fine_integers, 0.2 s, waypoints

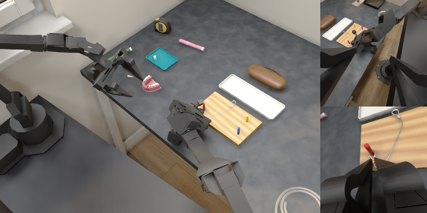R 485 69 29, 71 8 -70, 2 -100 -9, 5. L 310 185 257, 22 -73 -65, -97 -19 -12, 66. Camera -187 -449 1100, 44 47 -77, 63 -77 -11
48497,6862,2926,-28132,263,-11777,503,30977,18504,25712,18944,-16462,9746,6600

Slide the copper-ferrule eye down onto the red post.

48561,6953,2887,-28065,287,-11816,68,30959,18485,25729,18960,-16463,9735,6600
